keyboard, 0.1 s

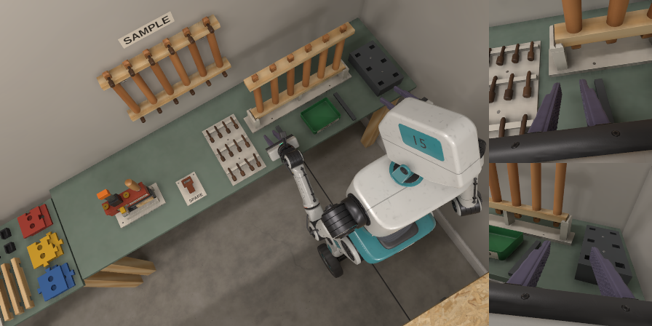R 452 1498 791, -60 26 75, 78 0 63, 70. L -67 1559 652, -37 65 67, 87 0 49, 32. Base. Camera 1631, -11 94 32, 99 12 0

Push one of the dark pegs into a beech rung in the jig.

L> a5 f3 s21 z4
